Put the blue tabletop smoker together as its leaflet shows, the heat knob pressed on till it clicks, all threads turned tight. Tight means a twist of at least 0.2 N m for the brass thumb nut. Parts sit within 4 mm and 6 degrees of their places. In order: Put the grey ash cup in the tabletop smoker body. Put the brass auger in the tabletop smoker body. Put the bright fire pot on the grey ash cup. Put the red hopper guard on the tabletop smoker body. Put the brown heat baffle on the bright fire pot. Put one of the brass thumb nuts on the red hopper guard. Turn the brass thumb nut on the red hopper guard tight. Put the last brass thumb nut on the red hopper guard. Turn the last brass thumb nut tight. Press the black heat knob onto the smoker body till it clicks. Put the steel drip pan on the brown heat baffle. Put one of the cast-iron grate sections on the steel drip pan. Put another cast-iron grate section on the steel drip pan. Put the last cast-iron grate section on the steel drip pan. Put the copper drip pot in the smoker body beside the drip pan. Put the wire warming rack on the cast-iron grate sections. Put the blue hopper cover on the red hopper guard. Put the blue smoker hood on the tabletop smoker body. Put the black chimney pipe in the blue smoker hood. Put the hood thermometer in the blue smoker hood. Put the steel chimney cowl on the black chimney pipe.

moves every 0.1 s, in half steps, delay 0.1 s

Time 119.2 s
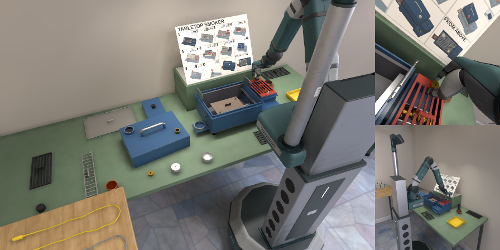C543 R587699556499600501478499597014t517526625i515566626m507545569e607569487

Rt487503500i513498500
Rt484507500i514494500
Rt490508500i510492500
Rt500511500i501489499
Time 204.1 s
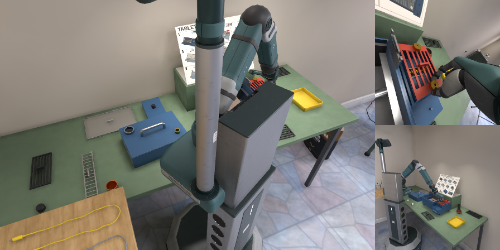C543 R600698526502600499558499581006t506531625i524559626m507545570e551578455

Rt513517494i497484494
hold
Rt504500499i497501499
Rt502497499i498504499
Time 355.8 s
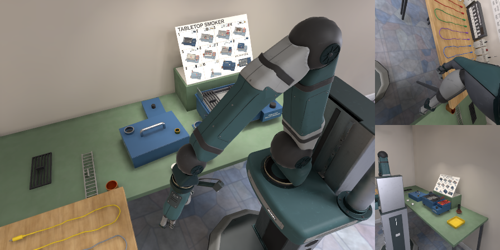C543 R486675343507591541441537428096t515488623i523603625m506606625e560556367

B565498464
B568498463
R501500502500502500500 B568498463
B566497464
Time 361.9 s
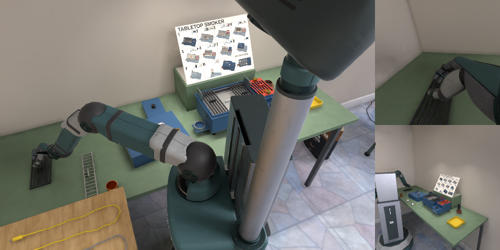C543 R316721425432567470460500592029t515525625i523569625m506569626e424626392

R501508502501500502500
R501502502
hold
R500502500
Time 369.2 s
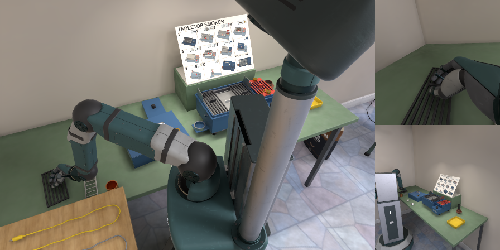C543 R342731403432565467454498589015t515531624i524562625m506562626e424618386

R501490496497500497500
R503480495
R501470498
R500472500
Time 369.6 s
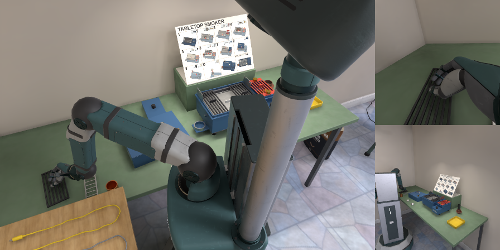C543 R342728403433566466455500589014t515532624i524562625m506562626e424615386

hold
hold
hold
Rt514517496i497486496m498483491
Rt515528489
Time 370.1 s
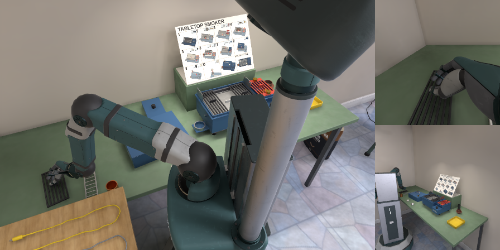C543 R342725403433566466455500589014t515532624i524562625m506562626e425612386

Rt513527488i497488496m499484490
Rt509520489m501492492
Rt507515491m501496495
Rt505510494
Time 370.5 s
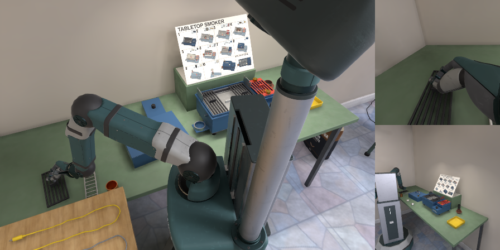C543 R342725403433566466455500589000t532553617i521554624m505543614e425612386

Rt504505497
Rt503503498
Rt503502498
Rt503501499
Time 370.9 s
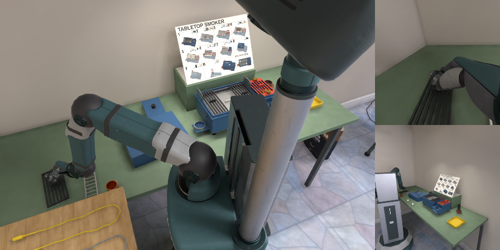C543 R342725403433566466455500589000t538562612i521548621m505541612e425612386

Rt503501499
Rt503500499
R500496500t503500499
R500474500496502499500t503500499
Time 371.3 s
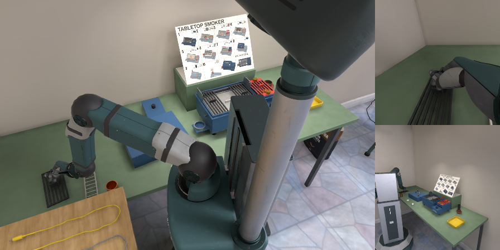C543 R342725403433566466455500589000t542563610i520547621m505541612e425612386

R500454500489506497500t503500499
R499458498482510492500t503500499
R499474496474514488500
R497488497472516487500
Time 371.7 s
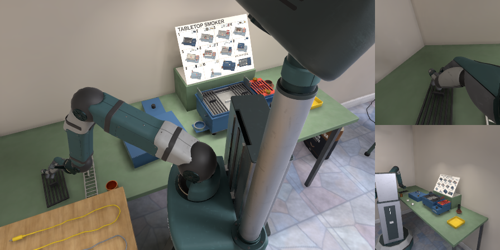C543 R342718403433565464458508591000t545563609i520547621m505541612e428605385

R497494497472518487500
R498496499472520487500
R499496498471522485500
R499498496471522485500
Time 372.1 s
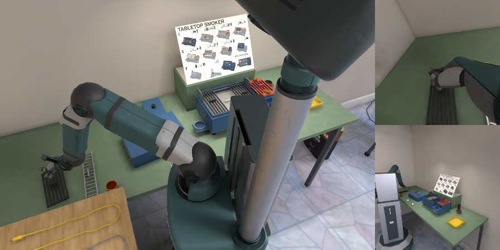C543 R342716402434563459473531591000t546563609i520547621m505541612e430601383

R497496497474522486500
R499498496475522484500
R499498496475524484500
R499496496477524483500
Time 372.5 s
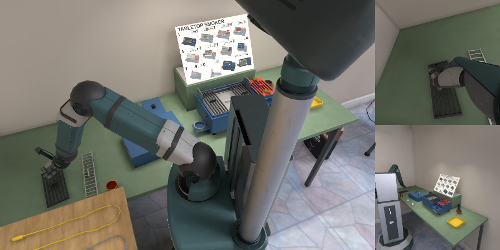C543 R342716400434562457496554584000t546563609i520547621m505541612e430599382

R497496497477524483500
R499496496479526483500
R498498494479526483500
R498496494481526482500
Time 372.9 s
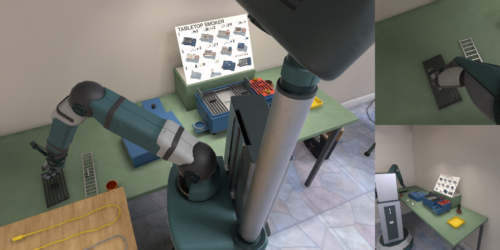C543 R341715400433563459516565575000t546563609i520547621m505541612e430599381

R498496494483528482500
R497496495482528480500
R497496495484528479500
R497496495487528481500
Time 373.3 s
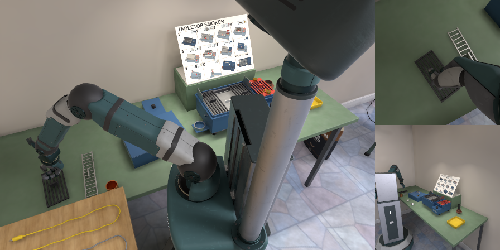C543 R341714399435567465539570560000t546563609i520547621m505541612e429600380

R497496495489528480500
R497498495489530480500
R496502493491530480500
R498522494493526479500
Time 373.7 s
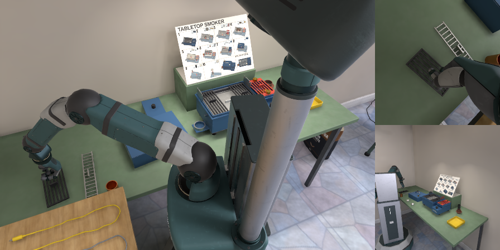C543 R340714398439574474564566539000t546563609i520547621m505541612e426606379

R498540494495520483500
R497550497497512490500
R498546499499506496500
R500528500
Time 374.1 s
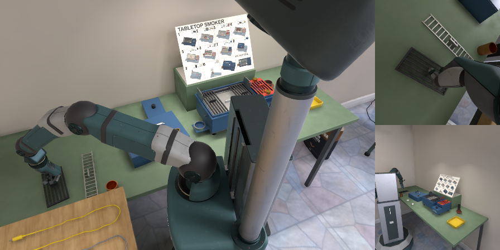C543 R340723397444580479575560528000t546563609i520547621m505541612e422617379

hold
hold
hold
hold
R501506504500494500500
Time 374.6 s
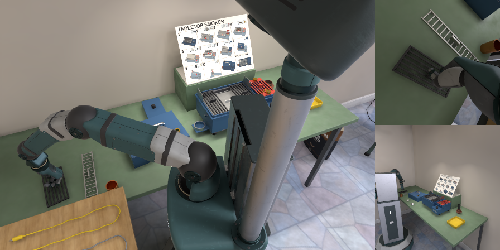C543 R340725397444580479575560528000t546563609i520547621m505541612e422617379

R502516506501490502500
R500528506501490502500
R501534504500492500500
R501530502
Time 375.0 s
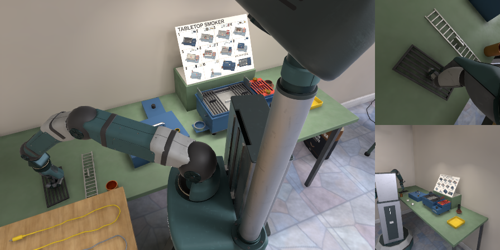C543 R340728398444580476573560532000t546563609i520547621m505541612e421620380

R501524502
hold
R500504500
hold
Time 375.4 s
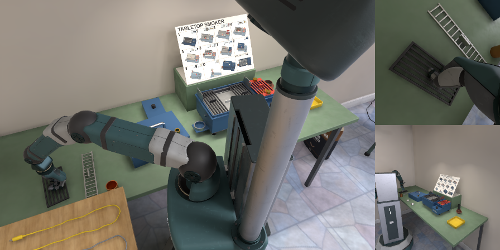C543 R340733398445580475572560533000t546563609i520547621m505541612e421624381

hold
Rt491500502
Rt485500503
Rt484500503
Rt481499504
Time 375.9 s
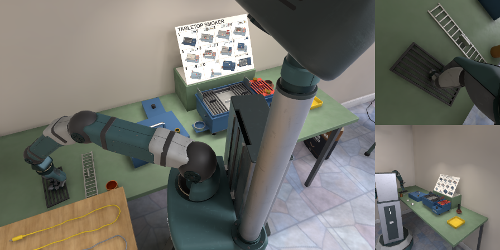C543 R340733398445580475572560533000t540562611i520547621m505541612e421624381

Rt480499504i501500501
Rt480500503
Rt479500503
Rt479499504i502499500
Rt479498504i502498499
hold
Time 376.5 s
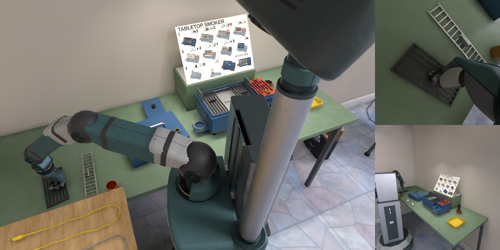C543 R340733398445580475572560533000t539562613i521548622m505541612e421624381

hold
hold
R501474502
R503446505
R516420514501502502500
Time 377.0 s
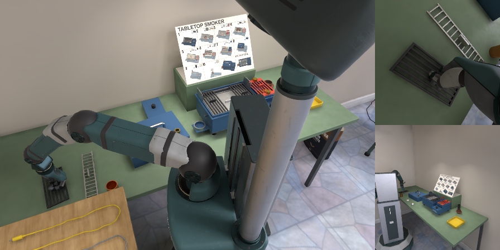C543 R341732398446580475573560533000t540561613i521548622m505541612e421622381

R538412525500506500500
R559424543500510500500
R574442555500514500500
R584456561500516500500
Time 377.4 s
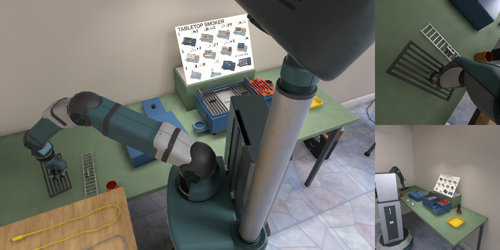C543 R348715404444580478574561530000t540561614i522549623m505541612e427605383

R586464562500516500500
R586468562499518498500
R586468562499518498500
R586468562499518498500
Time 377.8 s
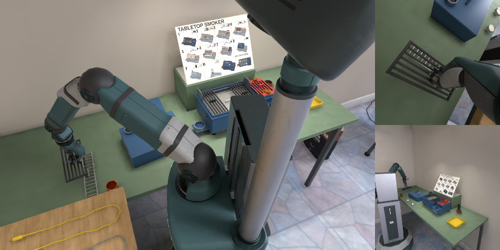C543 R366707417441579485577561521000t540561614i522549623m505541612e438591389

R589468564500520500500
R589468564500522500500
R586468562499522498500
R582468561499520498500
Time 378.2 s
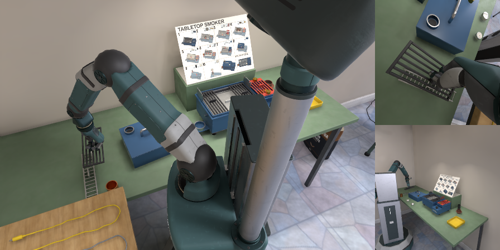C543 R385701431440579494579561509000t540561614i522549623m505541612e449582394

R579470558500520500500
R568474548500518500500
R553480538500514500500
R528488522500508500500
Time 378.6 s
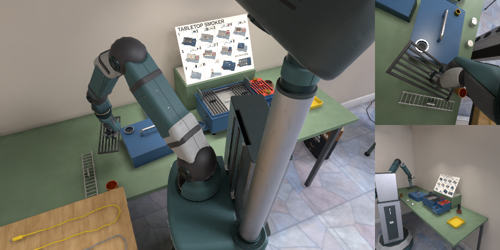C543 R401695444439580502580561498000t540561614i522549623m505541612e459576397

R510494508
hold
hold
B496500496
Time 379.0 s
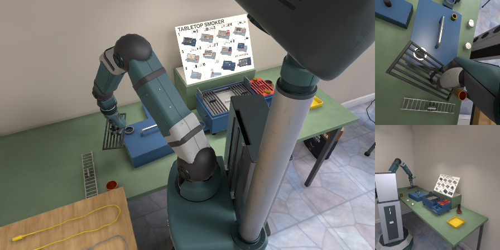C543 R405694447440580504579561495000t540561614i522549623m505541612e462575398

B483500486
B467501473
R509494502500502500500 B456501463
B455502462
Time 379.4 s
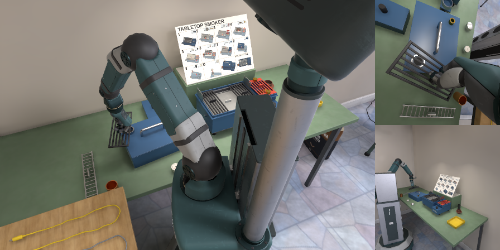C543 R415694452440580507579560492000t540561614i522549623m505541612e470575401

B461501467
B475501480
hold
R495500497
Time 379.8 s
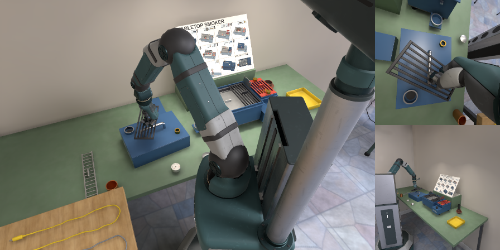C543 R441693462441580513578561483000t540561614i522550623m505541612e490575406

hold
hold
hold
hold
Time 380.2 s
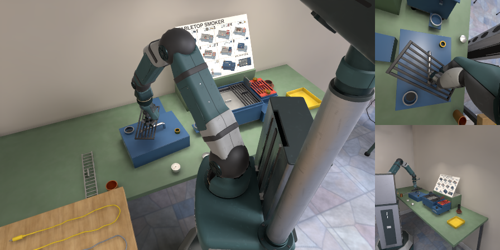C543 R441694462441580513578560483000t540561614i522549623m505541612e490575406

hold
hold
R525492510499498498500
R551488522499494498500
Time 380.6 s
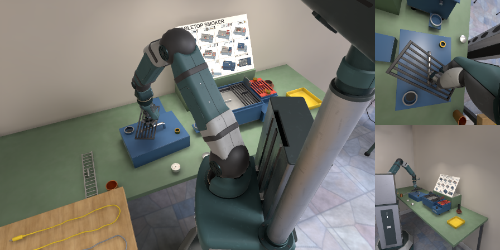C543 R441694462441580513578560483000t540561614i522549623m505541612e490575406

R573482533498492499500
R585480540498492499500
R592480542498492499500
R596480543496492499500
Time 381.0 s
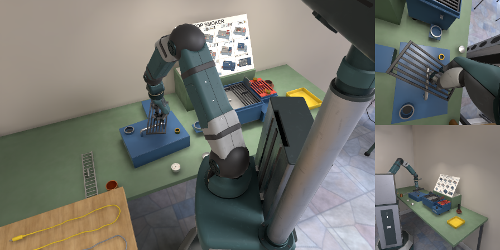C543 R455691468441581509579559486000t540561614i522549623m505541612e497573408

R596480545496492499500
R596478545496492499500
R596478545496490499500
R596480545496490501500
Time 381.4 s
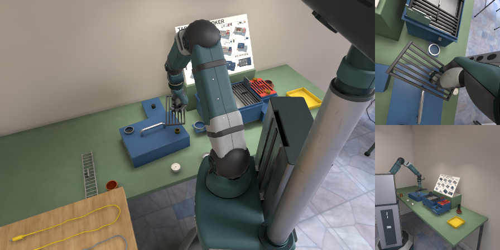C543 R476687478442581502581558489000t540561614i522549623m505541612e507572411

R596482545496490501500
R594484546496490501500
R594486546496490501500
R596488545497488503500
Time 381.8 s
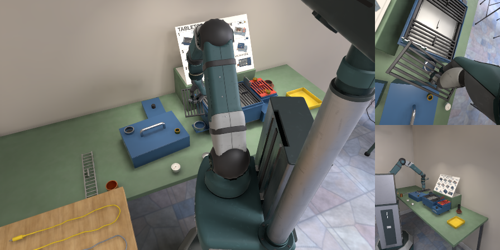C543 R497683488441580494581559494000t540561614i522549623m505541612e517574416

R596490545497488503500
R596490545497488503500
R596490545497486503500
R596492545497484505500
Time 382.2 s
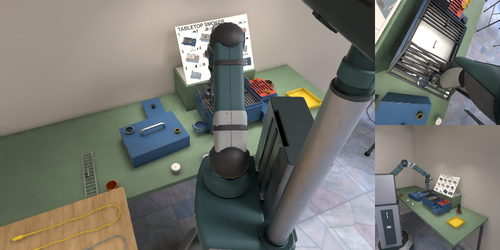C543 R518681498440579486580561499000t540561614i522550623m505541612e526580423

R593500546497484505500
R585512542497486505500
R566530530499488502500
R542542520501492502500
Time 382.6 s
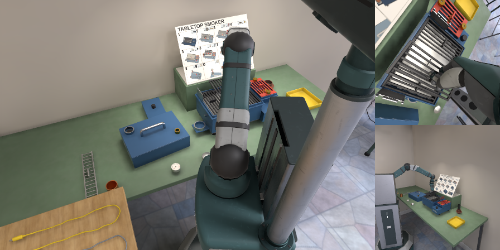C543 R539682507439576476577564506000t540561614i522550623m505541612e536591432

R519538510
R505528503
R500514500
hold
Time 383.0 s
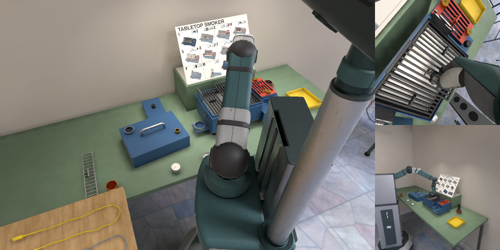C543 R545690510439575474576565508000t540561614i522550623m505541612e540598436

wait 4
R500496500
hold
hold
hold
R498508501
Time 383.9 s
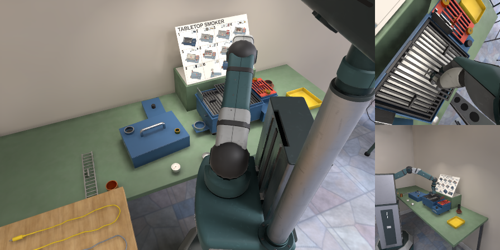C543 R545690510439575474576565508000t540561614i522550623m505541612e540599436

R498520499498498501500
R498526499
R500524500500500500500
R500518500
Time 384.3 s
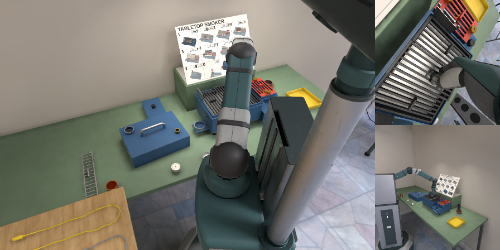C543 R544694510439574473576565508000t540561614i522550623m505541612e540601438

R500514500
R500506500
hold
hold
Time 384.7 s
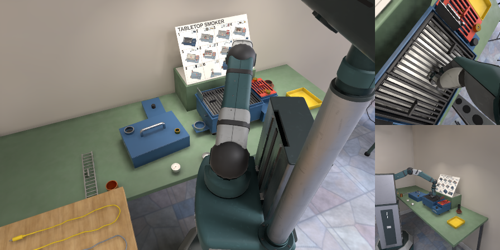C543 R544698510439575473576565508000t540560614i522549623m505541612e540603439

Rt510483506i498497497
Rt513469508i498495496
Rt514462507i498495496
R502502499t515481500i499496498
Rt512507494i500499501
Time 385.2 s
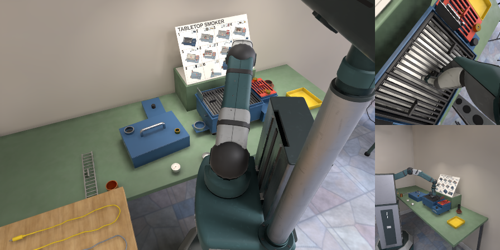C543 R544698510439575473576565508000t552530622i519545619m505541612e540603438

Rt506519493i501502502
Rt501518495i501503502
Rt498511497i501503501
Ri501502501
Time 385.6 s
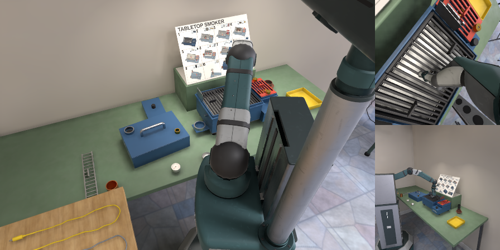C543 R544698510439575473576565508000t561543615i520545620m505541612e540603438

hold
Ri500501501
Ri500501501
Ri500501501
R499500498
R501496496i500500499
R501474496i500499499
